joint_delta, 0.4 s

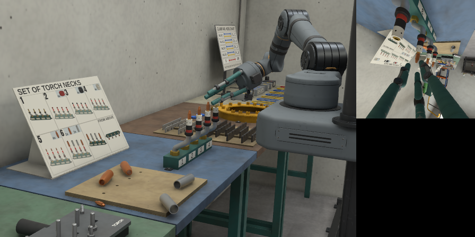R joints 91 -32 63 74 25 104 131, 454 -335 208, 55 73 -41, -65 7 -76, 30. Torso joints 887. Base. Camera -125 1228 475, 40 -89 -21, -91 -42 3

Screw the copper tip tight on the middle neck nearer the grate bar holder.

R501461411553492384482500 B500500500
